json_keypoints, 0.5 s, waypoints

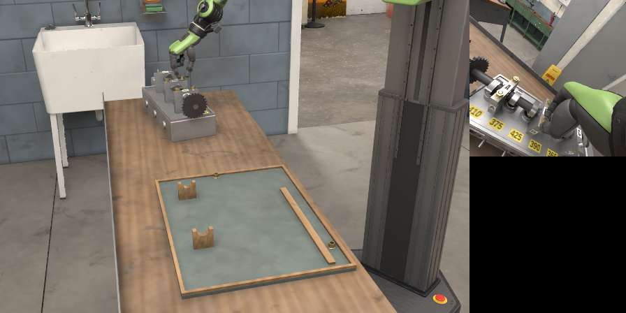R 368 -623 1021, -1 -2 -100, 89 -45 0, 4, tips 16 34 124, 15 62 126, 7 45 70, -11 42 62. Base. Camera 1548 728 1562, -66 -62 -43, -68 73 -1
{"arm": {"points": [369.4, -619.8, 1140.6, 357.1, -617.4, 1020.6, 378.5, -628.1, 1020.6], "thumb": [16.2, 34.4, 124.0], "index": [15.4, 62.0, 125.7], "middle": [6.6, 44.7, 69.7], "ring": [-10.7, 42.2, 62.0]}, "base": [0.0, 0.0, 0.000]}

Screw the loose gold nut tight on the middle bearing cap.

{"arm": {"points": [369.2, -620.2, 1140.2, 358.7, -618.6, 1020.3, 376.6, -627.6, 1020.3], "thumb": [3.1, 38.8, 124.2], "index": [27.2, 57.0, 124.9], "middle": [6.5, 44.6, 69.2], "ring": [-10.7, 42.2, 61.6]}}
